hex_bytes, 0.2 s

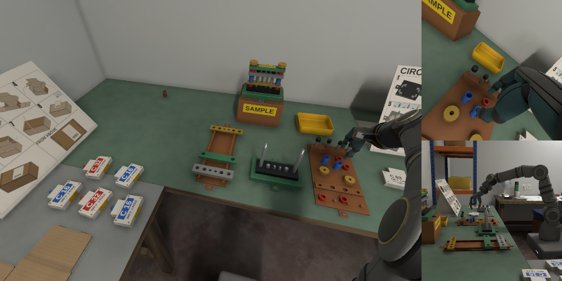R 411 444 425, -15 99 5, 30 0 95, 19, tips 13 17 105, 13 61 106, 6 37 62. Base. Camera 1345, 0 69 73, 100 0 0

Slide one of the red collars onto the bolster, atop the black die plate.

6A988B8C380C8AE82BC22800800800800800800800800800800800800
